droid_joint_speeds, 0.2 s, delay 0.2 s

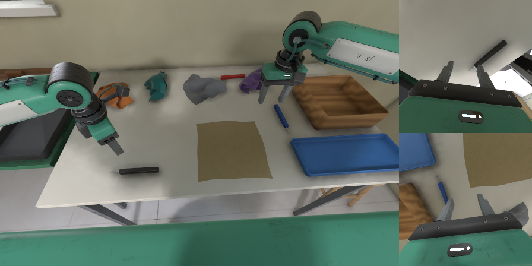R joints 97 54 -91 110 -85 93 -125, 546 -267 132, 0 0 -100, -2 100 0, 59. L joints 85 60 -82 133 90 -95 18, 418 239 93, 0 0 -100, -82 -58 0, 59. Torso joints 510. Head -3 53. Camera 128 -4 513, 60 -3 -80, -5 -100 0

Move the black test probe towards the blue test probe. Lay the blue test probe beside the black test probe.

[-0.13, 0.15, -0.03, -0.16, -0.14, -0.12, -0.36, 0.58, -0.07, -0.14, -0.02, 0.15, -0.07, 0.05, -0.42, 0.58, 0.000, 0.00, 0.00]
